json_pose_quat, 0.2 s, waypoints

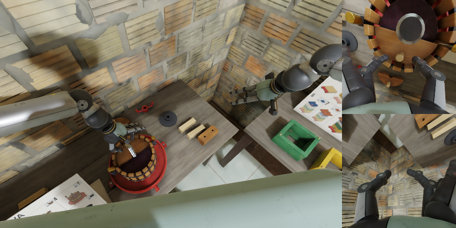R 503 -435 329, 42 -4 -91, 8 100 0, 34, tips 0 -27 145, 23 103 129, 0 25 146, -23 98 133. L 438 153 176, -5 -21 -98, -66 74 -13, 52, tips 0 39 145, 23 -102 129, 0 -31 147, -23 -100 131. Base. Camera 124 -12 870, 54 -8 -84, -15 -99 0
{"right": {"position": [0.503, -0.435, 0.329], "rotation": [0.214, 0.039, 0.976, -0.009], "gripper": 0.034, "thumb": [0.000, -0.027, 0.145], "index": [0.023, 0.103, 0.129], "middle": [0.000, 0.025, 0.146], "ring": [-0.023, 0.098, 0.133]}, "left": {"position": [0.438, 0.153, 0.176], "rotation": [0.061, 0.350, -0.930, 0.090], "gripper": 0.052, "thumb": [0.000, 0.039, 0.145], "index": [0.023, -0.102, 0.129], "middle": [0.000, -0.031, 0.147], "ring": [-0.023, -0.100, 0.131]}, "base": [0.000, 0.000, 0.000]}

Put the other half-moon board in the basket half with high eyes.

{"right": {"gripper": 0.035, "ring": [-0.023, 0.103, 0.129]}, "left": {"position": [0.452, 0.166, 0.215], "rotation": [0.061, 0.351, -0.930, 0.091], "gripper": 0.047, "thumb": [0.000, 0.033, 0.145], "ring": [-0.023, -0.102, 0.129]}}
